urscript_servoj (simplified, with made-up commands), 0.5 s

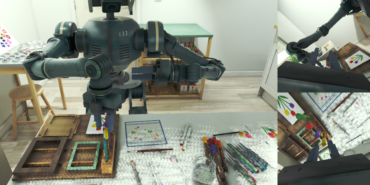R joints 87 6 -75 66 -99 102 -95, 528 3 175, 0 0 -100, 44 90 0, 34. L joints 36 60 -31 118 146 -51 58, 385 107 298, 0 -100 -1, -56 1 -83, 34. Torso joints 310. Base. Camera 1084 92 601, -88 4 -48, 4 100 0
right: servoj([1.5160, 0.0964, -1.3061, 1.1539, -1.7257, 1.7814, -1.6547])
right: rq_move(177)
left: servoj([0.6285, 1.0541, -0.5461, 2.0622, 2.5501, -0.8857, 1.0169])
left: rq_move(175)
set_torso([0.310])
set_base([0.000, 0.000, 0.0000])

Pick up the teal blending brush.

right: servoj([1.6384, 0.0168, -1.3356, 0.9269, -1.6560, 1.7974, -1.7799])
right: rq_move(186)
left: servoj([0.6251, 1.0538, -0.5462, 2.0618, 2.5497, -0.8859, 1.0135])
set_torso([0.311])
